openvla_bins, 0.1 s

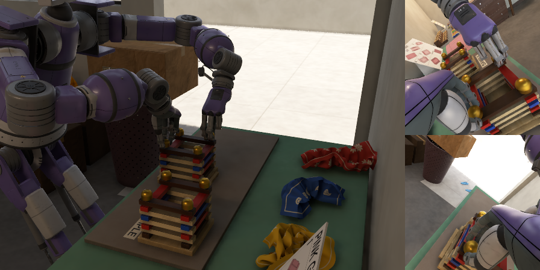R -108 21 1204, 0 92 38, 33 -36 87, 18, tips 15 32 123, 24 64 125, 6 66 125, -10 42 56. L 25 -3 1260, 0 92 40, 32 -37 87, 17, tips 15 -32 124, 24 -64 125, 6 -63 125, -10 -42 57. Base. Camera 634, 1 -92 -39

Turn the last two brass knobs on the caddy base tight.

128 128 128 127 160 142 8 128 128 128 128 128 128 128 128 128 128 128 128 128 128 128 128 160 142 6 128 128 128 128 128 128 128 128 128 128 128 128 128 128 128
